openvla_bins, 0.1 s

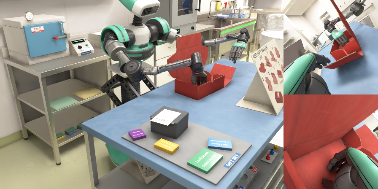R 301 -30 1464, 2 92 39, 36 -37 86, 22, tips 18 28 124, 21 64 124, 5 65 124, -12 67 122, -27 70 109. L 580 -218 1652, -20 98 5, 51 6 86, 96, tips 16 12 123, 21 -106 124, 4 -106 125, -13 -105 122, -28 -101 104. Base. Camera 1424, -3 -92 -39

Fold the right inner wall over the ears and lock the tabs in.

128 128 128 128 128 128 19 128 127 128 128 128 128 128 128 128 128 128 128 128 128 128 120 135 136 125 128 129 254 128 128 128 128 130 128 128 130 128 128 129 128 128 129 128 128 128 128
